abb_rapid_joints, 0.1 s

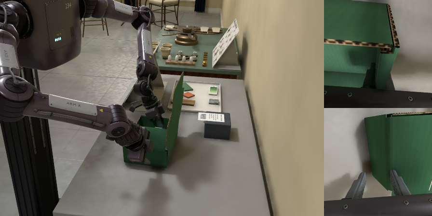R joints 58 43 -89 88 -37 8 120, 481 -48 864, 7 66 -75, -13 75 65, 49. L joints 62 56 -112 107 -25 -47 128, 434 237 806, 45 7 -89, -16 99 0, 9. Torso joints 820. Base. Camera 885 -995 1546, -32 84 -44, 93 36 2
T_ROB_R: MoveAbsJ [57.6,42.8,-89.4,87.6,-37.4,8.4,120.3], vmax, fine, tool0;
T_ROB_R: g_MoveTo 49.1;
T_ROB_L: MoveAbsJ [61.8,56.3,-111.5,107.1,-25.1,-46.7,128.1], vmax, fine, tool0;
T_ROB_L: g_MoveTo 9.3;
Set_torso [819.7];
Set_base [0.0,0.0,0.0];

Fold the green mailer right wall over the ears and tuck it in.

T_ROB_R: MoveAbsJ [56.5,42.5,-88.7,93.2,-34.6,-2.0,122.6], vmax, fine, tool0;
T_ROB_R: g_MoveTo 60.1;
T_ROB_L: MoveAbsJ [61.1,55.4,-112.8,106.0,-22.1,-47.3,126.6], vmax, fine, tool0;
T_ROB_L: g_MoveTo 6.5;
Set_base [0.1,-0.2,0.0];
